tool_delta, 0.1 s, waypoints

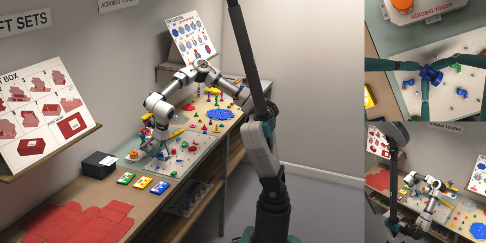R -122 986 1767, -15 97 20, 95 9 30, 25, tips 0 -18 167, 16 10 167, -16 9 167. Camera 1002, 0 40 91, 100 0 0

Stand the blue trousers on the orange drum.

R520479492524517518485t500503499i496498498m504497498
